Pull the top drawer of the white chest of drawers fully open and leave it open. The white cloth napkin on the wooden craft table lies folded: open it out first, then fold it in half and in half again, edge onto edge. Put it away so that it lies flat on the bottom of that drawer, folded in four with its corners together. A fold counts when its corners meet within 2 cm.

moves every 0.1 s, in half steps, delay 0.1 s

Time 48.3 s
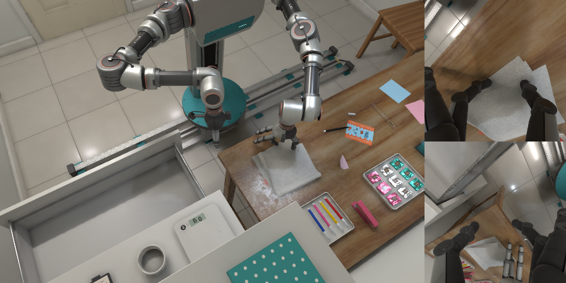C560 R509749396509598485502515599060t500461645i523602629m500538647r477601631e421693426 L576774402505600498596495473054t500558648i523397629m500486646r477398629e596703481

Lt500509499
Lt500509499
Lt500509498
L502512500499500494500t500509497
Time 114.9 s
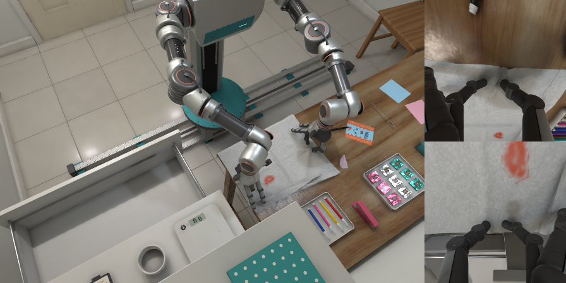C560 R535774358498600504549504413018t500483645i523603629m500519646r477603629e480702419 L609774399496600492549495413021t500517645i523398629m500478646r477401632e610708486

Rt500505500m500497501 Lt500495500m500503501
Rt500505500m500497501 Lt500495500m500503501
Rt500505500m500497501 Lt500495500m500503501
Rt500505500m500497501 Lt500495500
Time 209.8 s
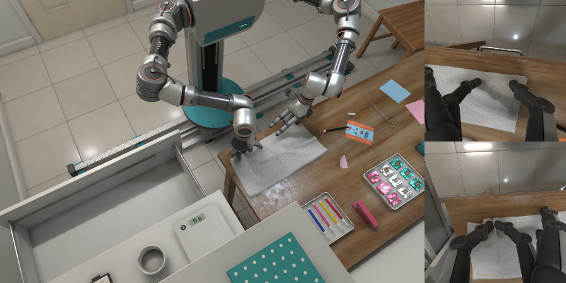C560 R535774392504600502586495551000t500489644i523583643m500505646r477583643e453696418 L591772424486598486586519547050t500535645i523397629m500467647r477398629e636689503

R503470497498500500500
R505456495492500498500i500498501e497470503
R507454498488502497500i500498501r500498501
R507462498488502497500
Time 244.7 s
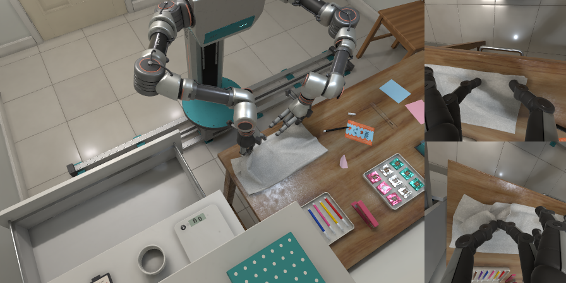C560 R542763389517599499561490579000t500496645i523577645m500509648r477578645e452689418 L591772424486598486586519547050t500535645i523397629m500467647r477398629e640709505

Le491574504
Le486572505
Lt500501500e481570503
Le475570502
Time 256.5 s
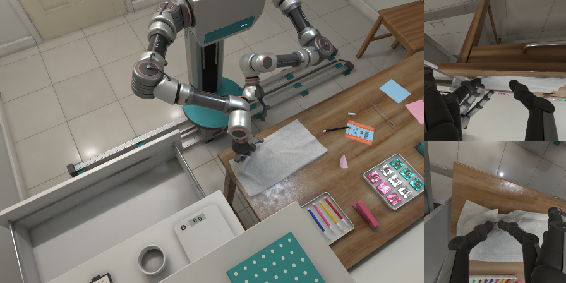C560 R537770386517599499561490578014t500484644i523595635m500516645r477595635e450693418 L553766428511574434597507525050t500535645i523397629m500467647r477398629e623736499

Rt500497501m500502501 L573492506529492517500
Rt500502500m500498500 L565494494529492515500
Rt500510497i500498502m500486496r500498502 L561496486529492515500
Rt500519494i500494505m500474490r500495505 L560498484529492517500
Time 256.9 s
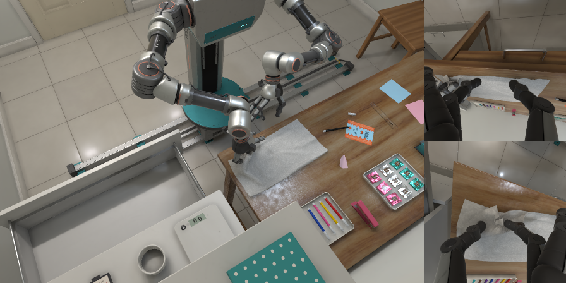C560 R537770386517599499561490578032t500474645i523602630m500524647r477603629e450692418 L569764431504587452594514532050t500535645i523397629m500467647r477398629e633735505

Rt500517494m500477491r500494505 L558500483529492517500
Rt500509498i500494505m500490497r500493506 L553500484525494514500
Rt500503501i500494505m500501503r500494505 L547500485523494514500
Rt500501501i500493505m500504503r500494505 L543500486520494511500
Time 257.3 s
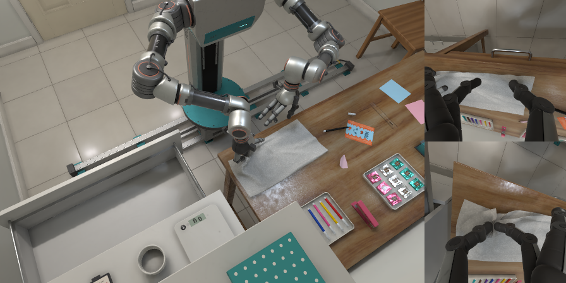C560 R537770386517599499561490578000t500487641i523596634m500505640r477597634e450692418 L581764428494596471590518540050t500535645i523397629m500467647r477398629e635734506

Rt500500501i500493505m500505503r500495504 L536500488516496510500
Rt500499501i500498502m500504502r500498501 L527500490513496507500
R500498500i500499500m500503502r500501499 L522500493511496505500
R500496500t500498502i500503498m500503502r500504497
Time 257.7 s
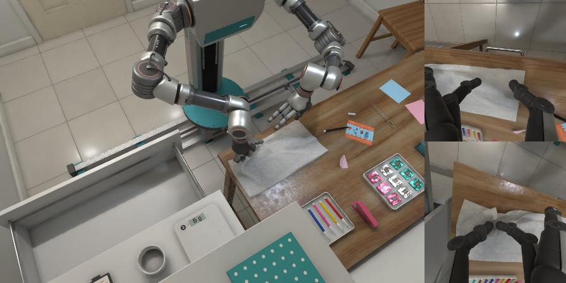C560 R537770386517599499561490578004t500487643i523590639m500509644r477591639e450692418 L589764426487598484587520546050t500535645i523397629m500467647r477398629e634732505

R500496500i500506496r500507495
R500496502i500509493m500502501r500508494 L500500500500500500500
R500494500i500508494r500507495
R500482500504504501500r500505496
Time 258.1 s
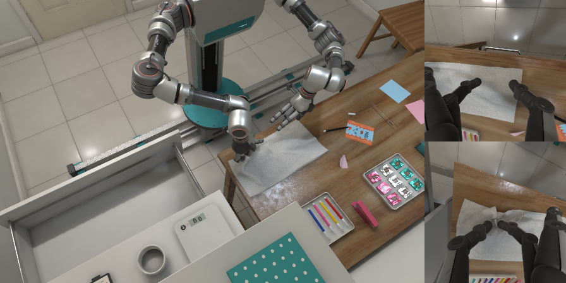C560 R537769386517599499561490578008t500486644i523594637m500512645r477594636e450692418 L591764425486598486586519547050t500535645i523397629m500467647r477398629e634731505

R500470500508508502500i500501499
R500470500512514503500t500497500i500505496m500504501r500505495
R500480500514518503500t500491500m500510501
R498488500514518501500t500490500m500510501
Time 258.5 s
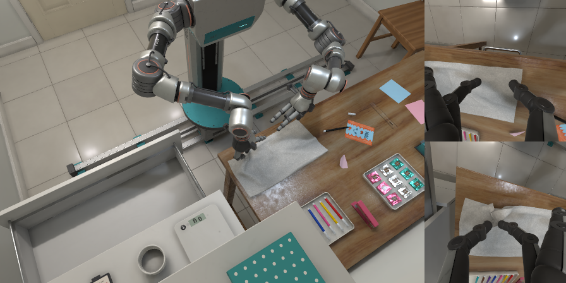C560 R537765386516599502565488575009t500485645i523598634m500512646r477599633e451690418 L591764425486598486586519547050t500535645i523397629m500467647r477398629e634731505

R498492500512514501500r500504496
R498494501510512502500r500504496
R500494502508510502500
hold
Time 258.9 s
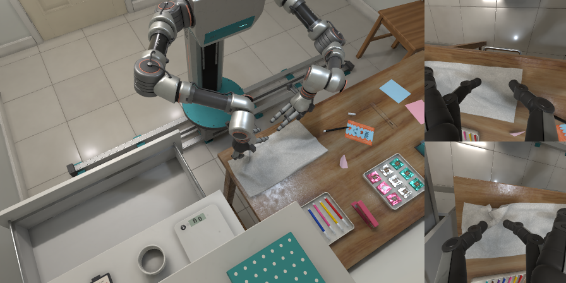C560 R537762386515598511574481564028t500476645i523602629m500522647r477598633e452690418 L591764425486598486586519547050t500535645i523397629m500467647r477398629e634731505

hold
R500500500502500500500r500504496
hold
hold
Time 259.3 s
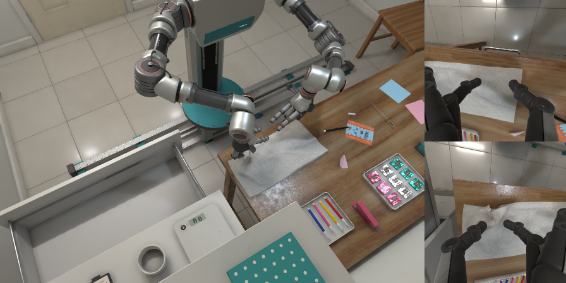C560 R537761387515598512576480562029t500475645i523603629m500523647r477598633e453690418 L591764425486598486586519547050t500535645i523397629m500467647r477398629e634731505

R487510503500504498500 L502516499
R474520506500508498500r500504496e470502503 L503530497
R476526506500508498500e475504502 L501530496
R488528505e487506501 L500524498
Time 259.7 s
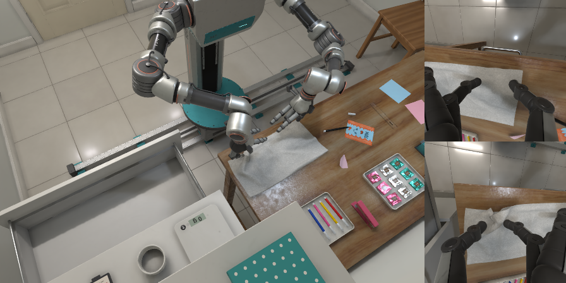C560 R534764387516598512578480560029t500475645i523603629m500523647r477598633e450691419 L591767425485598486586519547050t500535645i523397629m500467647r477398629e634733505

R497528505e496512499 L500520500
R503522505r500504496e500514498 L502514500
R509516504e504508499 L500508500
R515510508e511502499 L500508500
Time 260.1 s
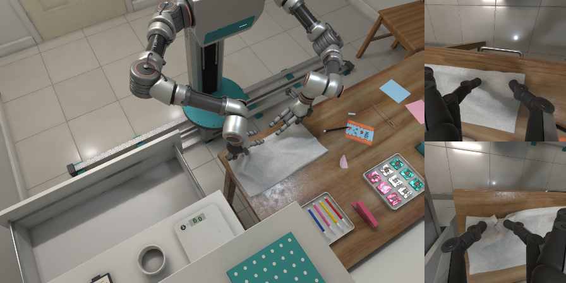C560 R533769388517598512578479558029t500475645i523603629m500523647r477598634e448693418 L591772425486598486586519547050t500535645i523397629m500467647r477398629e634735506

R518508509e515502498
R518508509r500504496e515502498
R513510505 Lt500501500
R506512501
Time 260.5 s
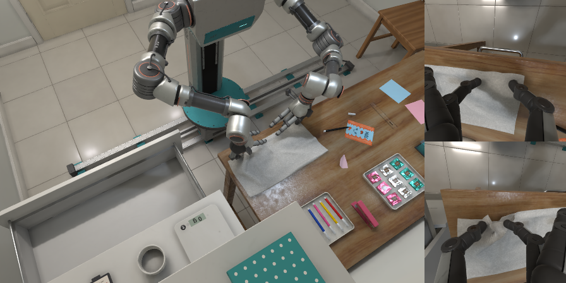C560 R537771390517598512578479558029t500475645i523603629m500523647r477597634e451693418 L591772425486598486586519547049t500534645i523397629m500467647r477398629e634735506

hold
Rr500504497 Lt500502500
hold
hold
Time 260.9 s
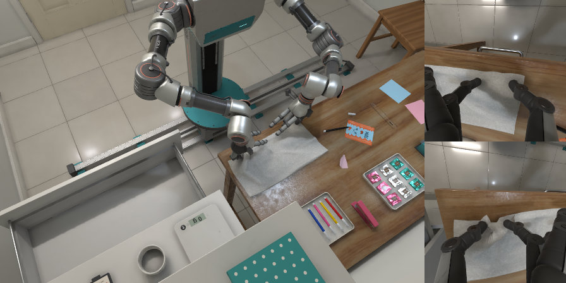C560 R537772390517598512578479558029t500476644i523603629m500523647r477597634e452694418 L591772425486598486586519547050t500534645i523397629m500467647r477398629e634735506

R495502497t500499501r500504496
R489502493
R488504491r500504497
R488504491 Lt500502500
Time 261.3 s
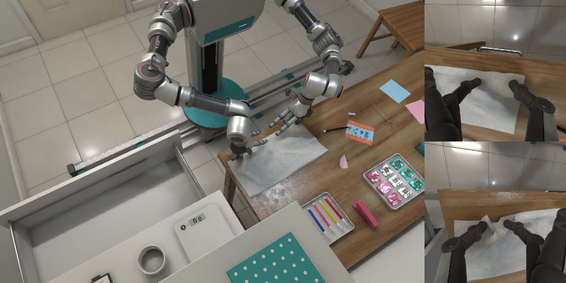C560 R536772390517598512578479558028t500476645i523603629m500523647r477599632e451694418 L591772425486598486586519547050t500534645i523397629m500467647r477398629e634735506

R487504493
R487504493t500497501
R487504493
R487504493t500496501 Lt500502501
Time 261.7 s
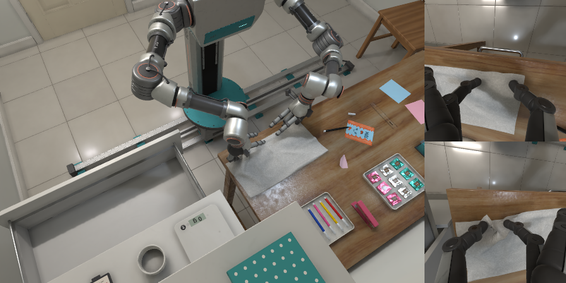C560 R534773388517598512578479558027t500477644i523603629m500523647r477603629e449694418 L591772425486598486586519547050t500534644i523397629m500467647r477398629e634735506

R488504491
R488504491t500495502
hold
Rt500494502 Lt500503501
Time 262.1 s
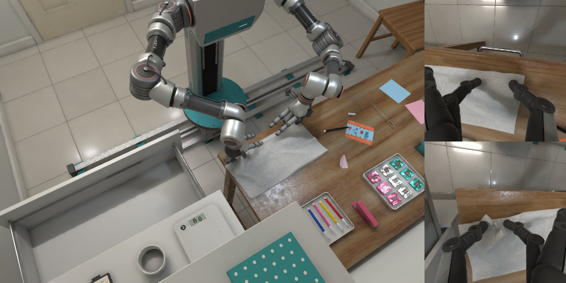C560 R531773386517598512578479558027t500478644i523603629m500523647r477603629e448695418 L591772425486598486586519547050t500534645i523397629m500467647r477398629e634735506

hold
Rt500493501
hold
Rt500492501
R497504495
R494504492
R492504492 Lt500504500
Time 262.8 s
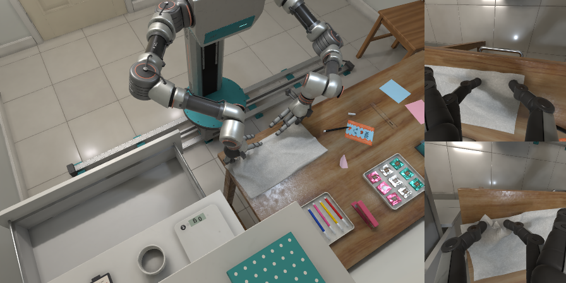C560 R530772386517598512578479558029t500475645i523603629m500523647r477603629e447695418 L591772425486598486586519547050t500534645i523397629m500467647r477398629e634735506

R490504491
R490504491
R492504492
R492504492
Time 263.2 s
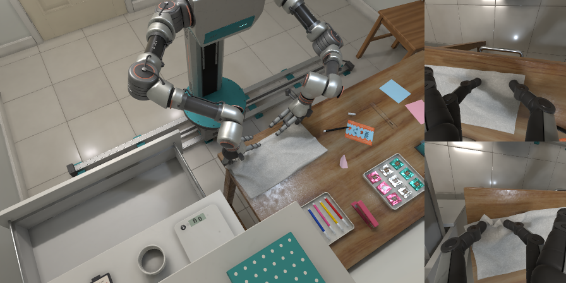C560 R529772384517598512578479558030t500475645i523603629m500523647r477603629e446695418 L591772425486598486586519547050t500535645i523397629m500467647r477398629e634735506

R492504492
R492504492
R492504492t500495502
hold
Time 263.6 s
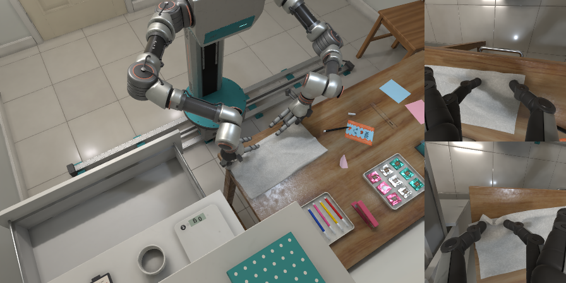C560 R527772383517598512578479558030t500475645i523603629m500523647r477603629e446695419 L591772425486598486586519547051t500535645i523397629m500467647r477398629e634735506

Lt500503501
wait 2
R501484496500504502500e506486499
R505462495497506505500e510474500
R510456494494508509500t500500499e516472500
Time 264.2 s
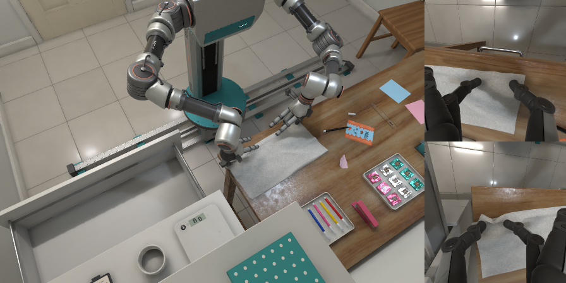C560 R527771382517598512579480557032t500473646i523603629m500523647r477603629e446694419 L591772425486598486586519547051t500535645i523397629m500467647r477398629e634735506

R512464493493510511500t500503499e525470500
R512474493494508509500t500504499e523478499
R509480496496506507500 Lt500502500
R505488497
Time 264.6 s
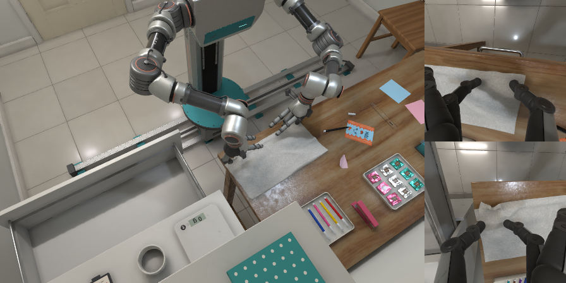C560 R529763381511599506584488553032t500473646i523603629m500523647r477603629e449688419 L591772425486598486586519547051t500535645i523397629m500467647r477398629e634735506

R502496499500502502500
hold
hold
R496516509501500496500
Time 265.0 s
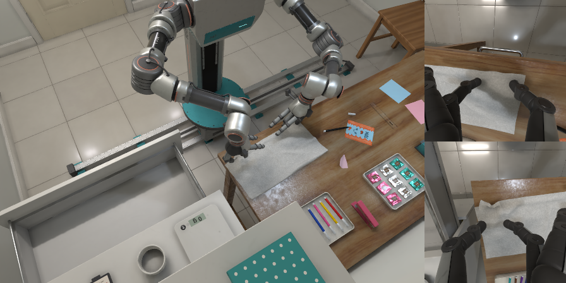C560 R529761381509599505585490552030t500474645i523603629m500523647r477603629e451687419 L591772425486598486586519547051t500535645i523397629m500467647r477398629e634735506

R489528518504500493500
R486532521506500491500 Lt500502501
R489528520506500491500
R492524517504498493500
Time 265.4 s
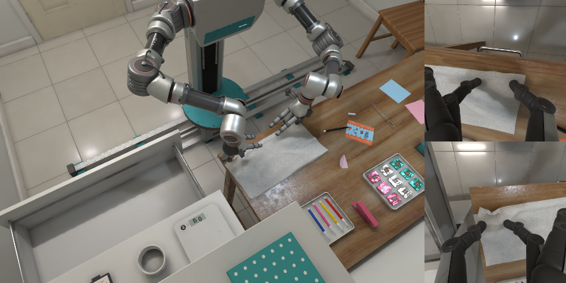C560 R527766384513599508585485551030t500474645i523603629m500523647r477603629e446690419 L591772425486598486586519547051t500535645i523397629m500467647r477398629e634735506

R493520511503500495500
R494516507
R498516501
R500516500
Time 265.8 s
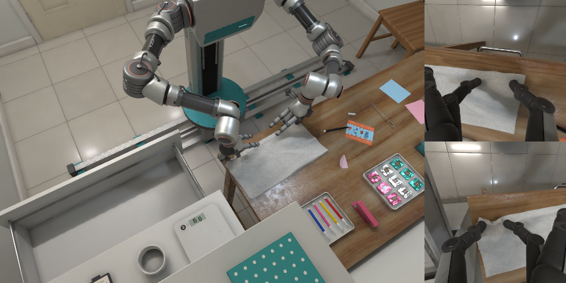C560 R526770387517598510584481551030t500474645i523603629m500523647r477603629e442693419 L591772425486598486586519547050t500535645i523397629m500467647r477398629e634735506

R500516500 Lt500501500
R500510498
hold
R499506498
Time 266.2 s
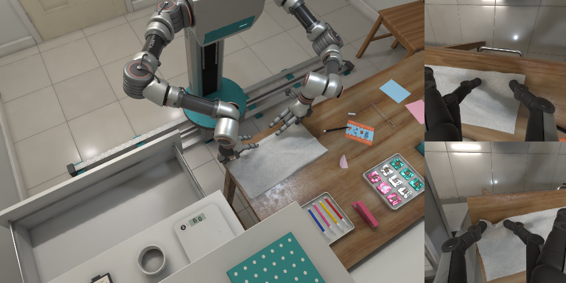C560 R526773387517598510584481551029t500475645i523603629m500523647r477603629e442694419 L591772425486598486586519547050t500535645i523397629m500467647r477398629e634735506

R497506495e502494500
R496506491t500499500e502494500
R496506491e500500500
R494506492e498504500
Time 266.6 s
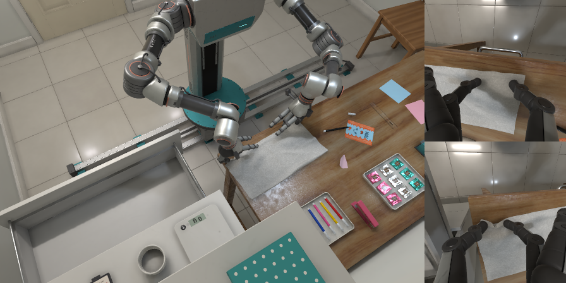C560 R525773386516598510584481551028t500477644i523603629m500523647r477603629e443693419 L591772425486598486586519547050t500535645i523397629m500467647r477398629e634735506

R494504492t500497501
R494504492t500496501 Lt500502500
R494504492t500495502
hold
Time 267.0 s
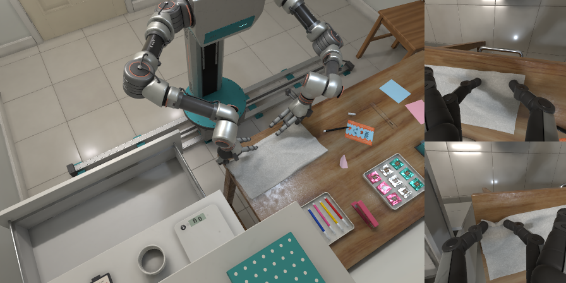C560 R524773384517598510584481551027t500478644i523603629m500523647r477603629e443694419 L591772425486598486586519547050t500535645i523397629m500467647r477398629e634735506

R499500496t500494502
R505480495
R512460493t500495501
R525452490t500499500
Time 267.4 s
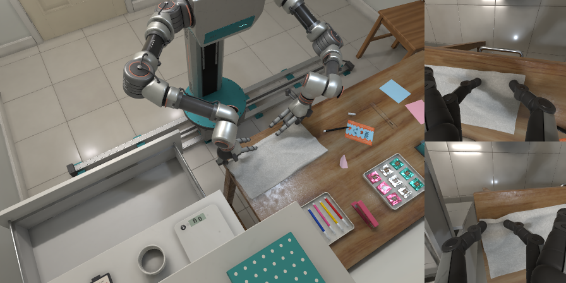C560 R524771383517598510584481551031t500474646i523603629m500523647r477603629e443693419 L591772425486598486586519547050t500535645i523397629m500467647r477398629e634735506

R532456487t500502499
R532464487 Lt500501501
R525474490
R514486495
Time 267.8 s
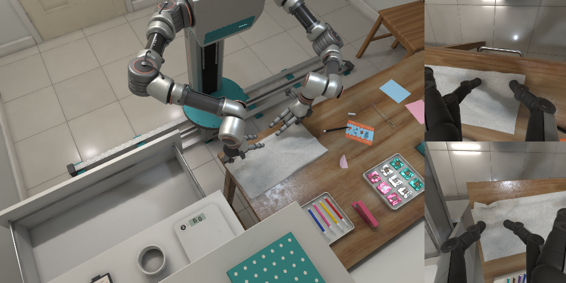C560 R530762381517598510584480551031t500474645i523603629m500523647r477603629e448690419 L591772425486598486586519547050t500535645i523397629m500467647r477398629e634735506

Rt500501500
hold
hold
R511488482493500502500t500495500m500506500e518484500 L493480494
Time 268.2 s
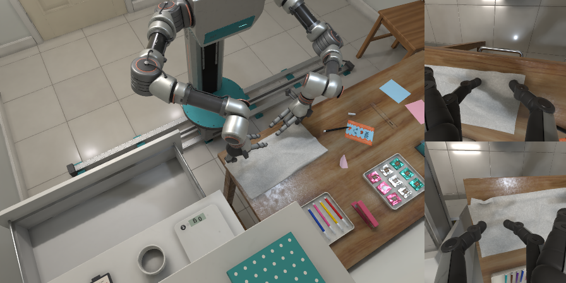C560 R532760380517598510584480551030t500475645i523603629m500523647r477603629e450689419 L591772425486598486586519547050t500535645i523397629m500467647r477398629e634735506

R520476462486502505500t500490500m500510500 L483458485500500500500
R526468453482504508500m500510500 L460456470504500493500
R527466451481504510500 L437468456508500485500t500499500
R524468452484504508500t500497500 L425484446509498482500
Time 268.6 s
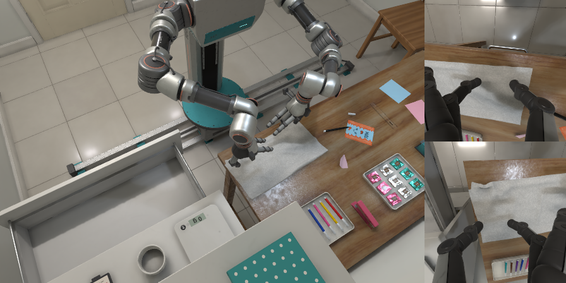C560 R537754372512599500585489551046t500467645i523603629m500531647r477603629e456686419 L585765420489599488587515548051t500536646i523397629m500467647r477398629e629730501

R523472458484504506500 L423498444509498480500t500499499
R520476468486502505500 L427508447509500482500
R514482477489502503500 L433514453506500483500
R507492487493502502500 L447526464503500488500
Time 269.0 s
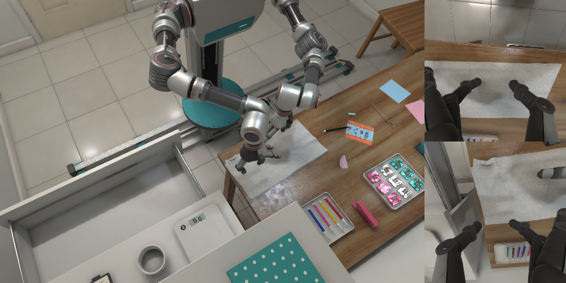C560 R541748364508599490587498550049t500466645i523603629m500533647r477603629e466684419 L570765408503600496587499549050t500535645i523397629m500467647r477398629e607719486

L461534474500500492500
R500500500 L475534484
L484530490
L491522496
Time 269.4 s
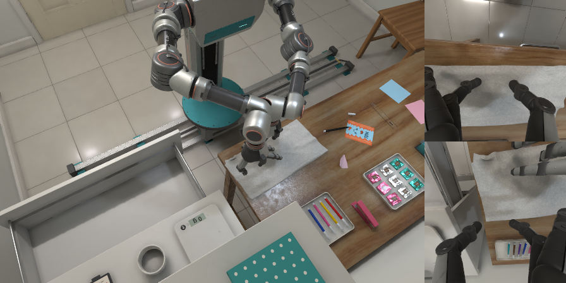C560 R541748363507599488587500549049t500466645i523603629m500533647r477603629e467683419 L562771403508600498587494549050t500535645i523397629m500467647r477398629e591717481

L499516498
L500512500
L500514500
hold
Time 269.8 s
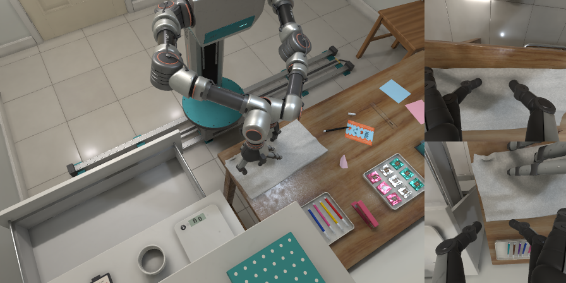C560 R541748363507599487587500549049t500466645i523603629m500533647r477603629e467683419 L561774403508600497587495549049t500535645i523397629m500468646r477398629e589718481

hold
L504512501m500497502
hold
Lt500498500m500500502
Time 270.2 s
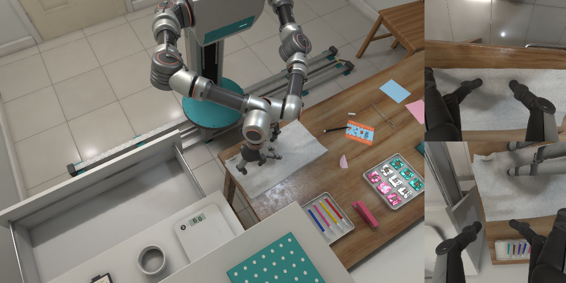C560 R541748363507599487587500549049t500466645i523603629m500533647r477603629e467683419 L561774403507600496587496549048t500535645i523397629m500469645r477398629e590718481

Lt500495500m500503501
hold
Lt500495500m500503501
Lt500495500m500503501
Lt500495500
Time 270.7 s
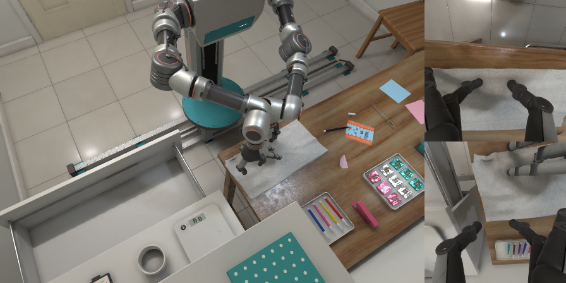C560 R541748363507599487587500549049t500466645i523603629m500533647r477603629e467683419 L561774403507600496587496549043t500531645i523397629m500470645r477398629e590718481

Lt500495500m500498501
Lt500495500
Lt500496500
Lt500496500
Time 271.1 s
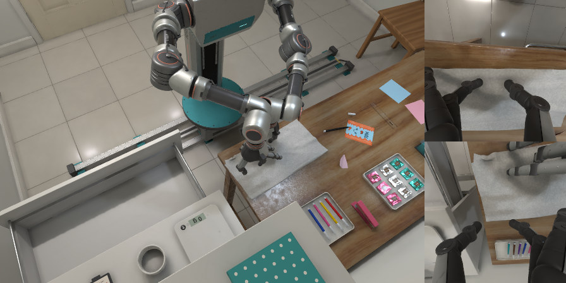C560 R541748363507599487587500549049t500466645i523603629m500533647r477603629e467683419 L561774403507600496587496549037t500524645i523397629m500470645r477398629e590718481

Lt500496500m500498502
Lt500496500
Lt500496500
Lt500496500
Lt500496500
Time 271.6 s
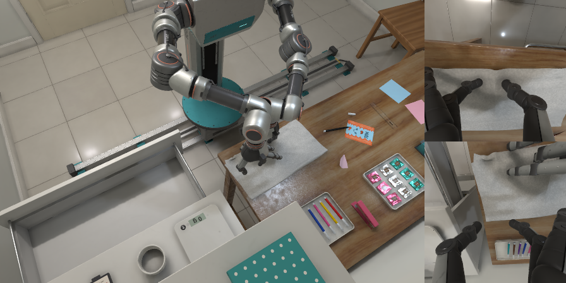C560 R541748363507599487587500549049t500466645i523603629m500533647r477603629e467683419 L561774403507600496587496549033t500520645i523397629m500469645r477398629e590718481

Lt500496500
Lt500496500
Lt500496500
Lt500496500
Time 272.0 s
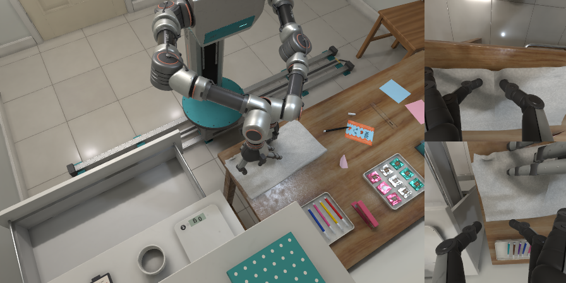C560 R541748363507599487587500549049t500466645i523603629m500533647r477603629e467683419 L561774403507600496587496549029t500516645i523397629m500469645r477398629e590718481

Lt500496500
Lt500496500
Lt500496500
Lt500496500
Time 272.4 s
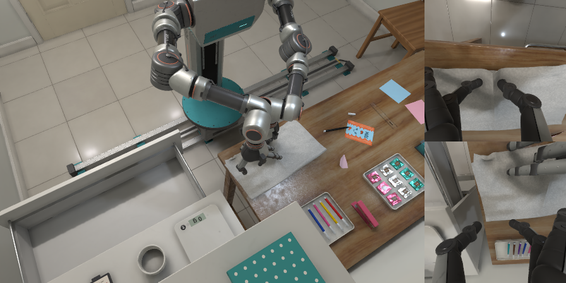C560 R541748363507599487587500549049t500466645i523603629m500533647r477603629e467683419 L561774403507600496587496549025t500512645i523397629m500469645r477398629e590718481

Lt500496500
Lt500496500
Lt500496500
Lt500495500
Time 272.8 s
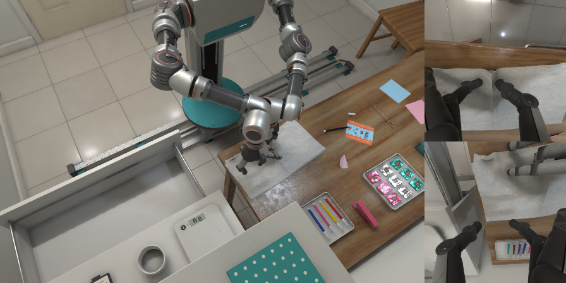C560 R541748363507599487587500549049t500466645i523603629m500533647r477603629e467683419 L561774403507600496587496549022t500508645i523397629m500469645r477398629e590718481

hold
Lt500495500
Lt500488494i500503502m500519496r500502502
Lt500477485i500506505m500540485r500505504
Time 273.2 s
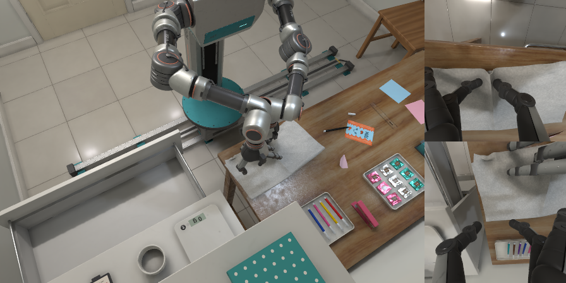C560 R541748363507599487587500549049t500466645i523603629m500533647r477603629e467683419 L561774403507600496587496549018t500504645i523397629m500469645r477398629e590718481

Lt500469475i500506505m500552471r500506505
Lt500472478i500506505m500543474r500506505
Li500506505r500506505
Lt500473479i500507505r500506505
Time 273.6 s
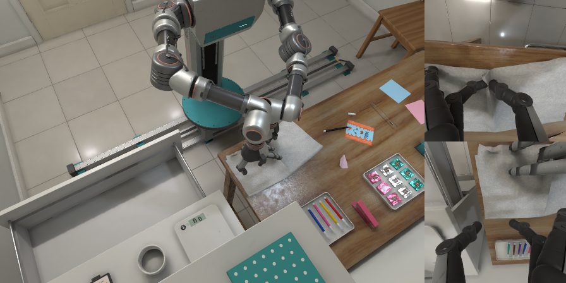C560 R541748363507599487587500549049t500466645i523603629m500533647r477603629e467683419 L561775403508600497587495549000t500497641i523403634m500480643r477403633e589718481

Li500507504r500507505
Li500507504r500507504
Li500507504r500506504
Li500507504r500506504
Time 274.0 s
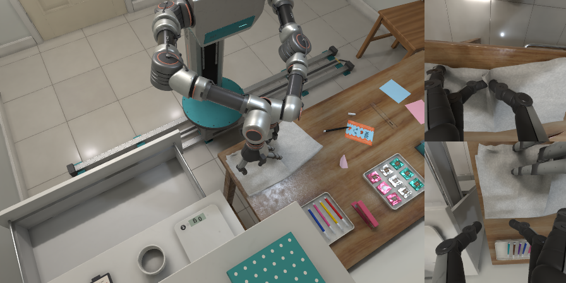C560 R541748363507599487587500549049t500466645i523603629m500533647r477603629e467683419 L561775403508600497587495549000t500497641i523411639m500480643r477410639e589718481

Lr500507504
R512508501 L502504500495500503500i500507504r500504502
R533518506501500502500e536502503 L504502501485502509500r500501501
R559526512 L506498501478504515500i500507504r500502501
